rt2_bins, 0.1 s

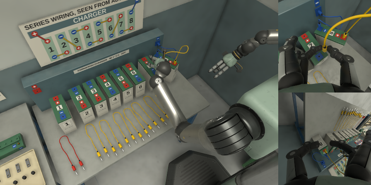R 461 -229 974, 19 60 -78, -37 78 51, 25, tips 0 -22 129, 23 103 129, 0 20 130, -23 98 134. L 666 32 1001, 63 -46 -62, -65 -75 -10, 9, tips 0 14 144, 23 -78 145, 0 -12 146, -23 -78 144. Base. Camera 4 614 1918, 48 -31 -82, -51 -86 2

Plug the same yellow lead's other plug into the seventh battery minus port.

0 123 128 130 117 141 119 206 128 128 128 128 128 128 128 128 128 128 128 128 129 133 124 128 128 128 255 128 128 128 128 128 128 128 128 128 128 128 128 128 128 128
